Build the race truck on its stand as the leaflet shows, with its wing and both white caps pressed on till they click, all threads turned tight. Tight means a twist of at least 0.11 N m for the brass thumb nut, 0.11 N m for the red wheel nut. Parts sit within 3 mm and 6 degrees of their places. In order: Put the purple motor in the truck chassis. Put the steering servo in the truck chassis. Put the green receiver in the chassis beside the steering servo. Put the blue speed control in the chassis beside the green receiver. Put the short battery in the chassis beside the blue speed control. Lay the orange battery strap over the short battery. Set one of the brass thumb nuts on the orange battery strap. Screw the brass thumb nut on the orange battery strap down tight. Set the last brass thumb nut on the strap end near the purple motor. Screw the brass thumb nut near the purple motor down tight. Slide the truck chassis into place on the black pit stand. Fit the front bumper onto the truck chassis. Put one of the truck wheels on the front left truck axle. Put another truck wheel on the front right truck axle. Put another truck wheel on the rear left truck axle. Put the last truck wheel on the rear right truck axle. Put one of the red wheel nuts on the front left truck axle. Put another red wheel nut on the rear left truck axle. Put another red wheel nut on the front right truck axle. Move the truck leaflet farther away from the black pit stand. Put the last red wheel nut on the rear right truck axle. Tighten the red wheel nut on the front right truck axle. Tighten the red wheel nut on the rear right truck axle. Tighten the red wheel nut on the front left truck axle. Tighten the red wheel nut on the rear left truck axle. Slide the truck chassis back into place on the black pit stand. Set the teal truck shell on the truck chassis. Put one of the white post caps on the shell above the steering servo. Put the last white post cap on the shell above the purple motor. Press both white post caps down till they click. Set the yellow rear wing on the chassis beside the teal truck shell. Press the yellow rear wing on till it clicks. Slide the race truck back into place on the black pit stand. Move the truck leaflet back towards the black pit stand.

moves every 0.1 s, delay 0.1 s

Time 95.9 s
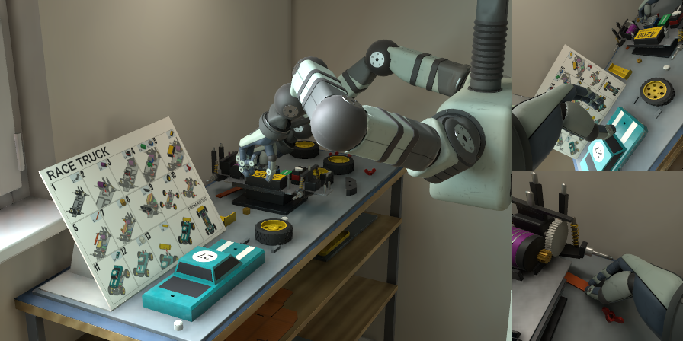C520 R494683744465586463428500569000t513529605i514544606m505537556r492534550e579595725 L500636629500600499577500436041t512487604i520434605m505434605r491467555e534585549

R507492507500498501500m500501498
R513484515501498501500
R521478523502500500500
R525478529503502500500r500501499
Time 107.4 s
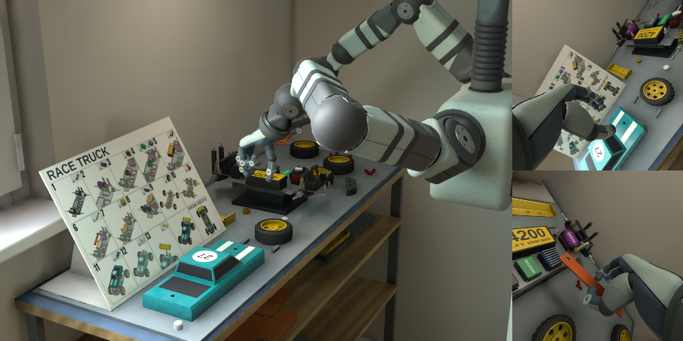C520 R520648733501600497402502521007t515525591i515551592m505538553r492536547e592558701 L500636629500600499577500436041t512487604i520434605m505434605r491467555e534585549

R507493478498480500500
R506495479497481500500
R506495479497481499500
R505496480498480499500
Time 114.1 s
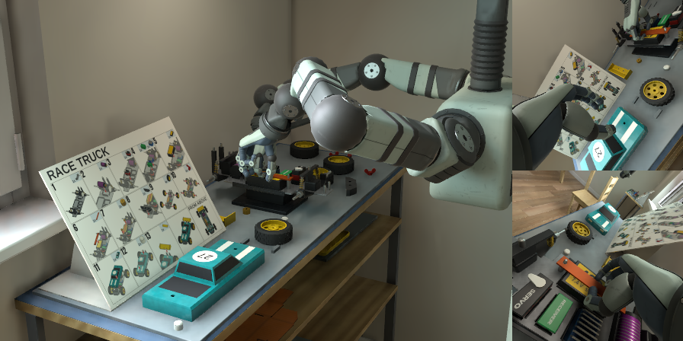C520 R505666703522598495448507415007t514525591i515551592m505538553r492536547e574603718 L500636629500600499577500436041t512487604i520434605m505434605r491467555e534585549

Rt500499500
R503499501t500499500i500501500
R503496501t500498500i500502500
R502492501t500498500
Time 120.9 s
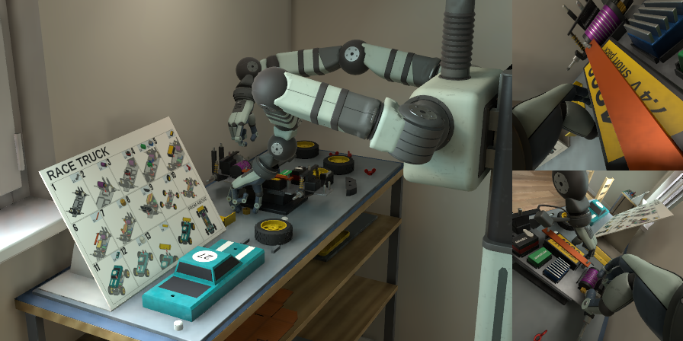C520 R493653728522598496449507414015t514520591i514559591m505537562r492534555e564599743 L492683693500600499595500469026t513480604i520441605m505442605r491466555e509592636

Lt500496500i500504500m500504500
Lt500496500i500504500m500504500
Lt500496500i500504500m500504500
Lt500496500i500504500m500504500
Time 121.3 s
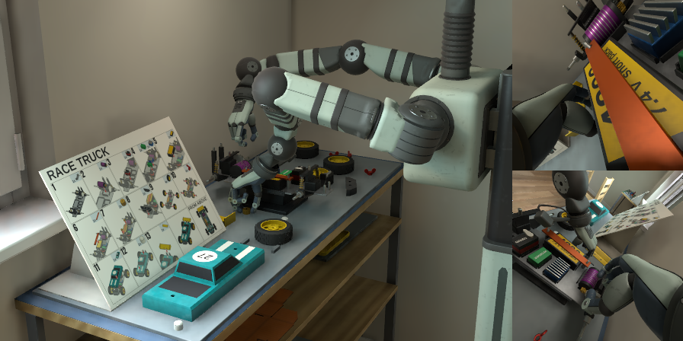C520 R493653728522598496449507414015t514520591i514559591m505537562r492534555e564599743 L492683693500600499595500469017t513476604i520446605m505447605r491466555e509592636

Lt499500500i500504500m500502500
Li500504500m500499500
Lt500501500i500505500
Lt500498500i499500500m500501500
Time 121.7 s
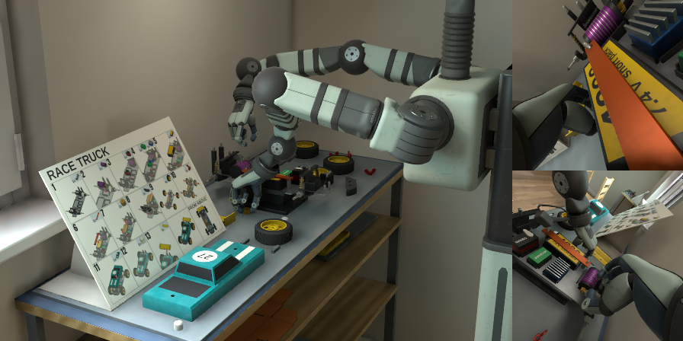C520 R493653728522598496449507414015t514520591i514559591m505537562r492534555e564599743 L492683693500600499595500469015t512476605i520450605m505448605r491466555e509592636

Lt501492498i499501499m500503499
Lt501491498i499501499m500504499r500500497
Li500503499
L501497499t501492498i500504499m500504498
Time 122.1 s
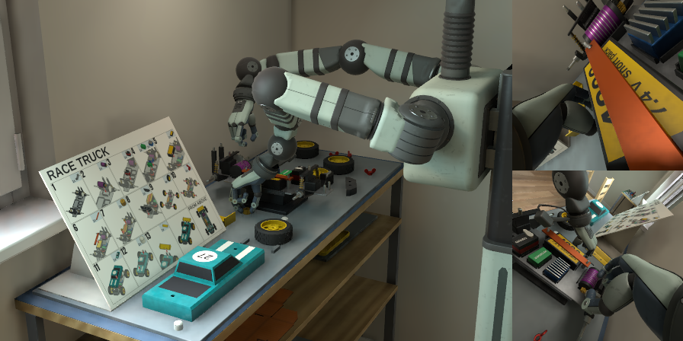C520 R493653728522598496449507414015t514520591i514559591m505537562r492534555e564599743 L492683693500600499595500469013t513474604i520449605m505448605r491466554e509592636

L501492499t501491498i499505499m500505498r500500498
L501484500t501491497i499505498r500500498
L501477500r500500498
L501473500r500500498
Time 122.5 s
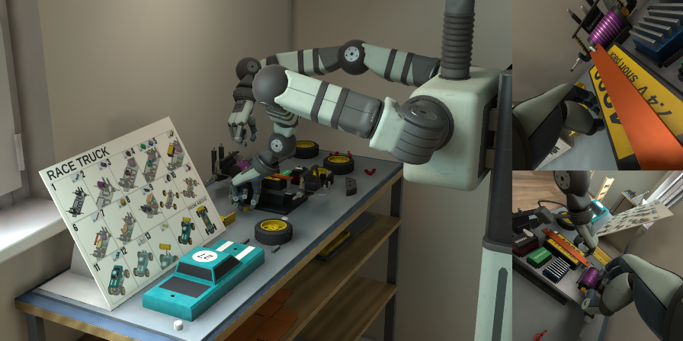C520 R493653728522598496449507414015t514520591i514559591m505537562r492534555e564599743 L492679693500600499595500469012t513474604i520450605m505449605r491466551e510588634

L501474499r500499498
L501483500
hold
L501499500i499504499r500499498
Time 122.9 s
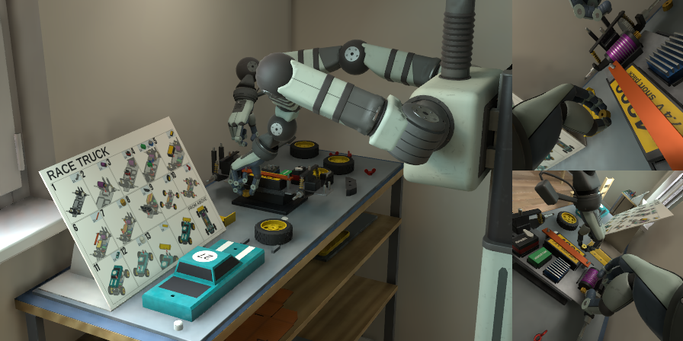C520 R493653728522598496449507414015t514520591i514559591m505537562r492534555e564599743 L492671693500600499595500469012t513474604i520450605m505449605r491465549e511584633

hold
hold
hold
L507489500500497500500
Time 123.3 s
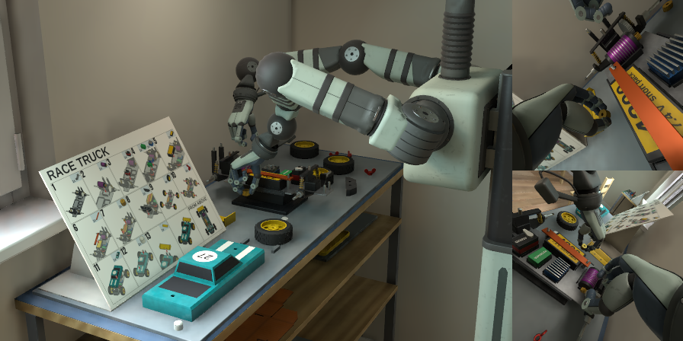C520 R493653728522598496449507414015t514520591i514559591m505537562r492534555e564599743 L492671693500600499595500469012t513474604i520450605m505449605r491464547e511584633

L513478501501494500500
L520468503501489501500e517474516
L523466503500486501500e527466523
L524471503499484500500e531468527
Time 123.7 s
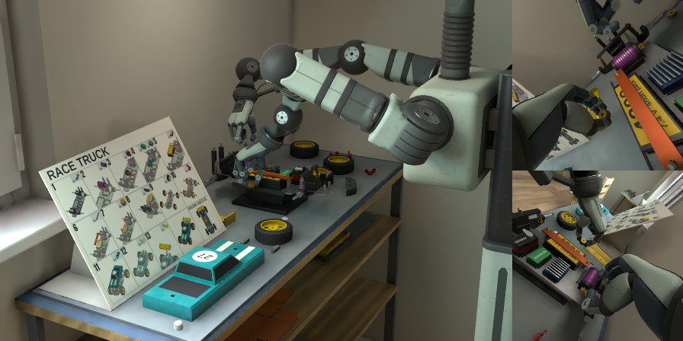C520 R493653728522598496449507414015t514520591i514559591m505537562r492534555e564599743 L497662694500600500598500480012t513474604i520450605m505449605r491464547e518574638

L522480503500483500500e529476526
L519487503500483500500e526483526
L518490502500482500500e526486525
L518492502500482500500e526489523
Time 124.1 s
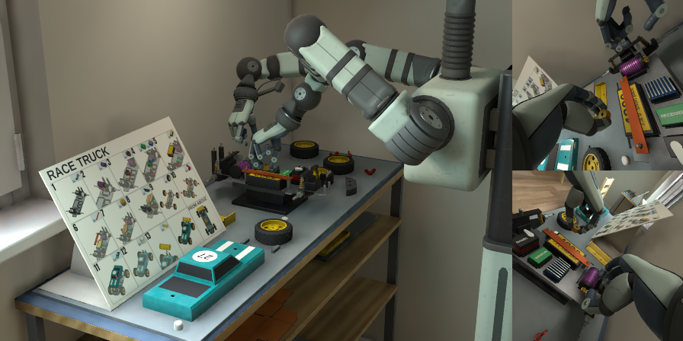C520 R493653728522598496449507414015t514520591i514559591m505537562r492534555e564599743 L506654695499600500600501504012t513474604i520450605m505449605r491464547e530565649

L520493502500483500500e527491522
L525492503500484500500e531490521
L528494504500485500500e533490520
L521505502500490500500e521499518
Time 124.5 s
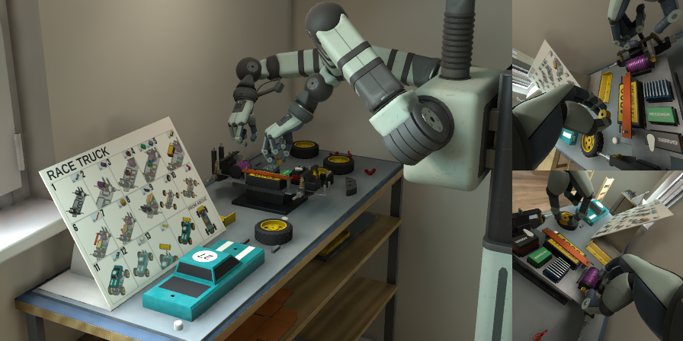C520 R493653728522598496449507414015t514520591i514559591m505537562r492534555e564599743 L514651697499600500596501528012t513474604i520450605m505449605r491464547e543560657

L510516500
L502520499
L499516499
L500508499
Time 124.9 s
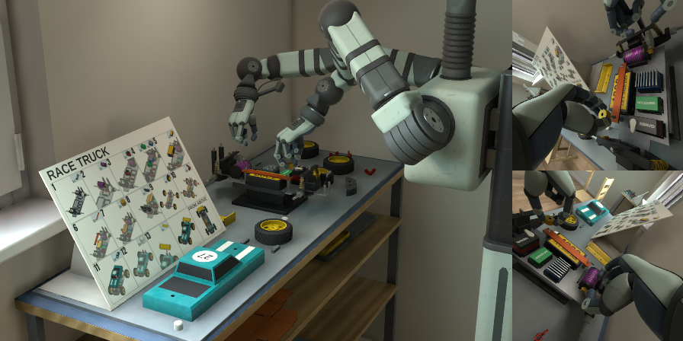C520 R493653729522598496449507414015t514520591i514559591m505537562r492534555e564599743 L518657697499600500594501534012t513474604i520450605m505449605r491464547e544563662

hold
hold
hold
Lt500491498m500505498
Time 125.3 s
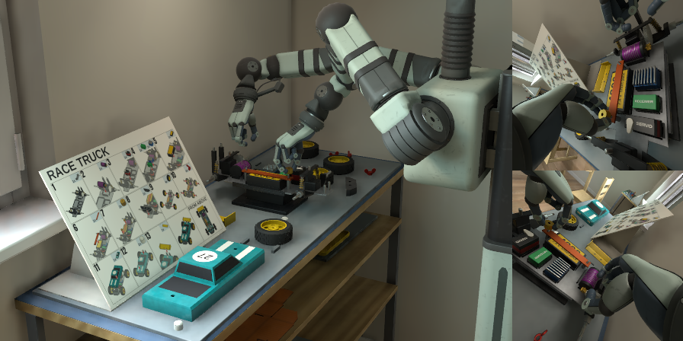C520 R493653728522598496449507414015t514520591i514559591m505537562r492534555e564599743 L518658697499600500594501534012t513474604i520450605m505449605r491464547e544564662

hold
L500500498
hold
hold
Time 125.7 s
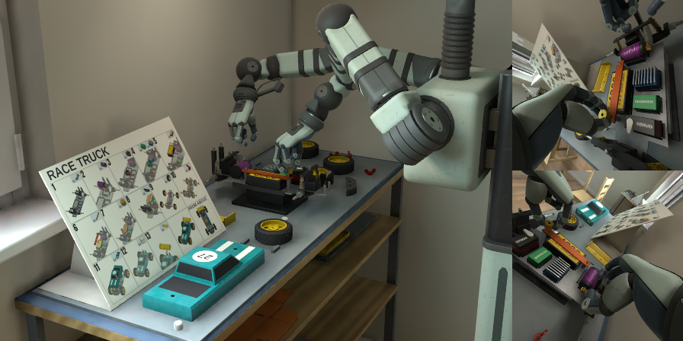C520 R493653728522598496449507414015t514520591i514559591m505537562r492534555e564599743 L518658697499600500594501534012t512474604i520450605m505449605r491464547e543564662

hold
L500500499500499499500
hold
L500503499
L501505499
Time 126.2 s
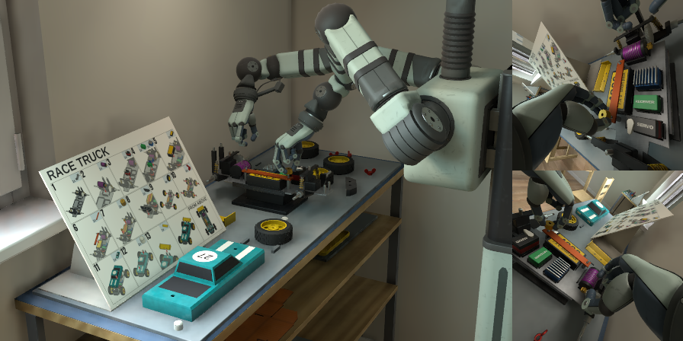C520 R493653728522598496449507414015t514520591i514559591m505537562r492534555e564599743 L518659697500600500594500534012t512474604i520450605m505449605r491464547e543564662

L501506499
L501506499
hold
hold
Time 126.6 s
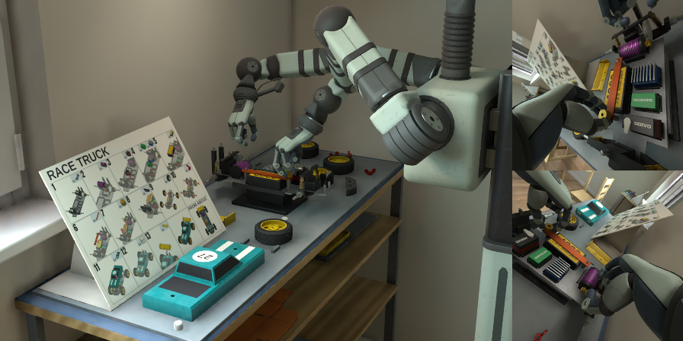C520 R493653728522598496449507414015t514520591i514559591m505537562r492534555e564599743 L518661697500600500594500534012t512474604i520450605m505449605r491464547e542566663

Lt501489497m499506498
Lt501488496i500505498m499506497
L500500499500502500500t501486496i499506498m500507497
L500500499500513500500t501486495m500507497
L501500499499526500500t501487496m500506497
